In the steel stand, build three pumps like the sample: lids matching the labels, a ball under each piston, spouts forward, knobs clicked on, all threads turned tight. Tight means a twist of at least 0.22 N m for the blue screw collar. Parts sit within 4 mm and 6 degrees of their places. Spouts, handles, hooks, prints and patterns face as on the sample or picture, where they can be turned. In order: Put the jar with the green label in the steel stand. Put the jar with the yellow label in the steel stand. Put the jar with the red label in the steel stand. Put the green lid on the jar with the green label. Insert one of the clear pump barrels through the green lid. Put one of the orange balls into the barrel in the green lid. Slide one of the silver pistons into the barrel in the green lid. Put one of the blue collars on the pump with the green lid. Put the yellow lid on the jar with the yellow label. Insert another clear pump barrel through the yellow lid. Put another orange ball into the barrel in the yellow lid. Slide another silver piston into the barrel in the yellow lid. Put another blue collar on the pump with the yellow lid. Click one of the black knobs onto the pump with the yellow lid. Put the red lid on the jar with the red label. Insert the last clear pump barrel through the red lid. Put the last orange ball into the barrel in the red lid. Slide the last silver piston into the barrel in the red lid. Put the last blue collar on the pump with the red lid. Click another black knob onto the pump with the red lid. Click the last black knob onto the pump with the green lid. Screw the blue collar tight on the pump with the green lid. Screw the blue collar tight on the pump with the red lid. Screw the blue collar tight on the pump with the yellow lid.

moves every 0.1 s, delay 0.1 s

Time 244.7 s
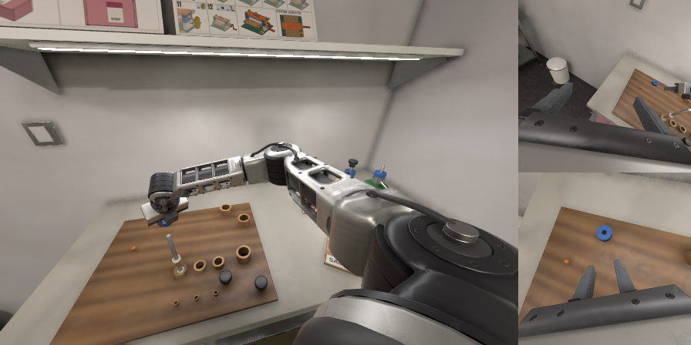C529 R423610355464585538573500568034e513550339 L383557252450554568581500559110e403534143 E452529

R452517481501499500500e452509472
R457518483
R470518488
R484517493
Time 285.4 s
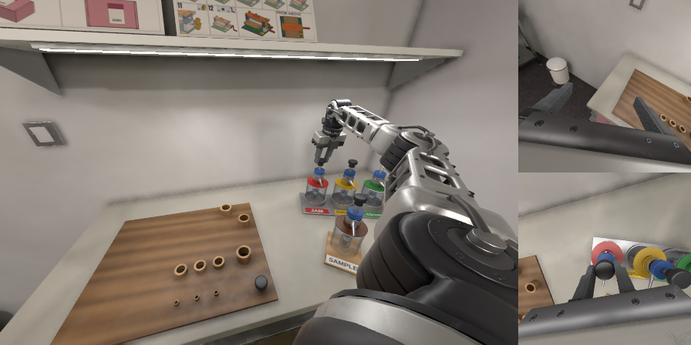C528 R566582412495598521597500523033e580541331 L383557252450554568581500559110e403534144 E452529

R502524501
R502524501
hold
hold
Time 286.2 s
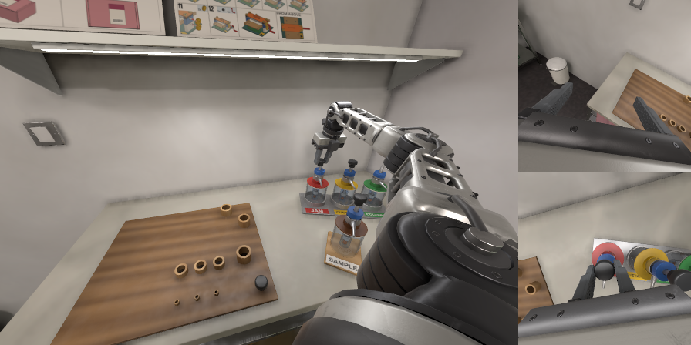C528 R566582412494597523597500523033e581541330 L383557252450554568581500559110e403534143 E452529

R500497500
R499494500
R499494500
hold
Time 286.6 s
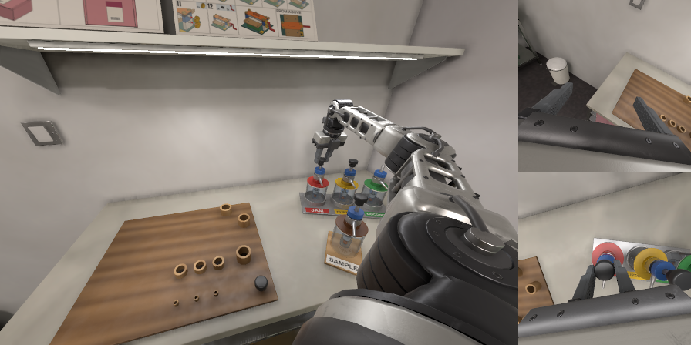C529 R565581412494597523597500523033e581541329 L383557252450554568581500559110e403533143 E452529

hold
hold
R501502499
R502505498
R502506499
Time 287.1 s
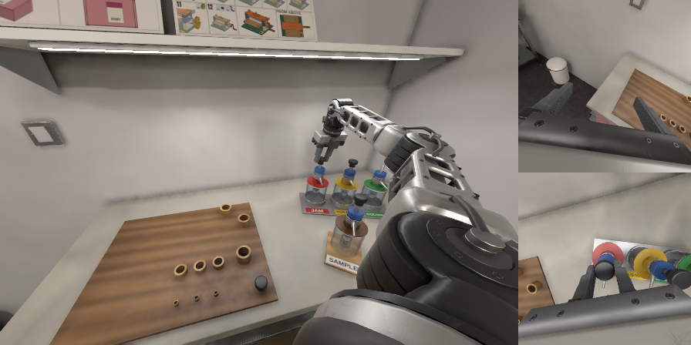C529 R566581412494597523597500523033e581541329 L383557252450554568581500559110e403534143 E452529

R501506500
R500503500
R500501500
hold
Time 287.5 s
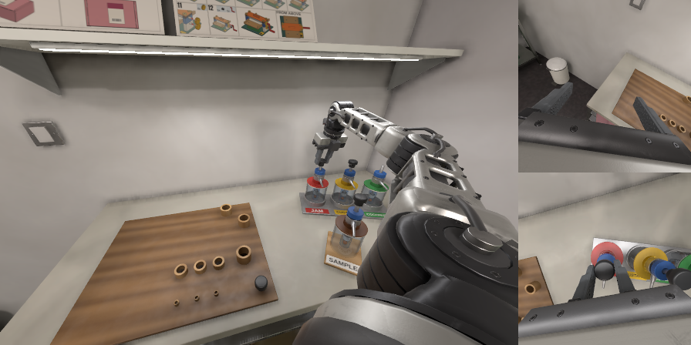C528 R566582412494597523597500523033e582541329 L383557252450554568581500559110e403534143 E452529

hold
hold
R500501500500500500518
hold
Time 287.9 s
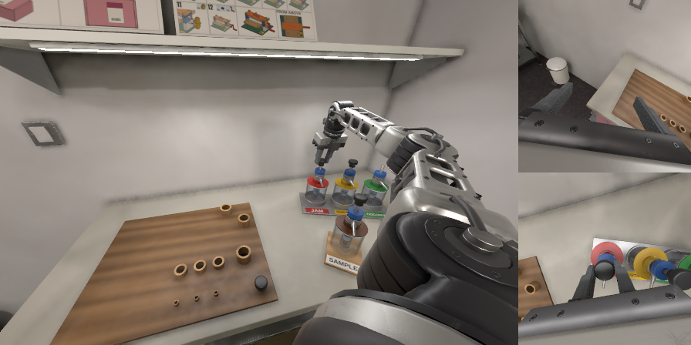C528 R566582411494597523597500523038e582541329 L383557252450554568581500559110e403534143 E452529

hold
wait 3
R500488500
R500476499500499499504
R496474495498493498500
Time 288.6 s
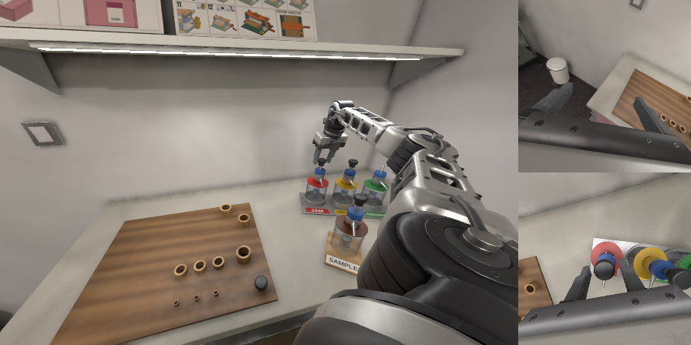C529 R566581411494597523597500523051e582541329 L383557252450554568581500559110e403534143 E452529

R493480489496487497500
R489489482495483497500
R485496477495481497500
R484500475495481497500
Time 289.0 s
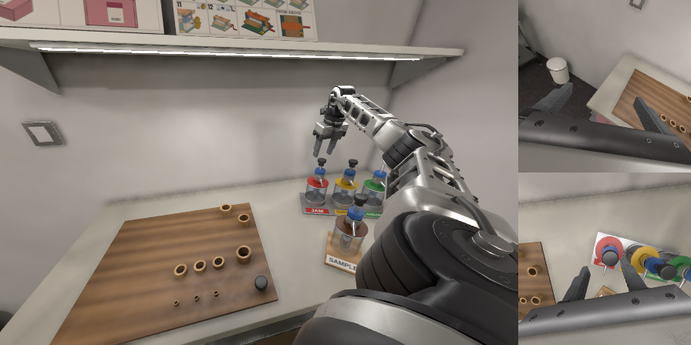C529 R563572407494598517592498539055e580540330 L383557252450554568581500559110e403534143 E452529

R484503475495482497500
R484506475495482498500
R484507475494481499500
R484507476494481499500
